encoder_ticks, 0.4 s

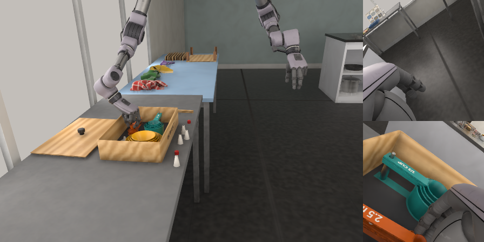R joints 15 20 45 61 -73 -108, 375 -361 55, -4 1 -100, 21 98 0, 18, tips 15 27 125, 22 61 126, 5 59 125, -11 41 60, -27 39 55. L joints -30 31 112 17 -43 16, 331 400 210, 0 0 -100, -100 0 0, 96, tips 15 10 123, 26 -104 125, 5 -104 125, -11 -40 66, -27 -38 59. Torso joints 789. Base. Camera 1605 -148 573, -92 1 -38, 3 100 -4
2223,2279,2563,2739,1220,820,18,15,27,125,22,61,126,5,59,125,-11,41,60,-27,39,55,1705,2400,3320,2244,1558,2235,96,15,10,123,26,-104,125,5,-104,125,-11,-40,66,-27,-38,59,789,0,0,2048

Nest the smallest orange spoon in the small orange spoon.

2243,2275,2518,2739,1231,795,21,15,25,125,22,62,126,5,62,126,-11,41,61,-27,39,55,1705,2400,3320,2244,1558,2236,96,15,11,123,25,-104,125,5,-103,125,-11,-40,66,-27,-38,59,789,0,0,2048
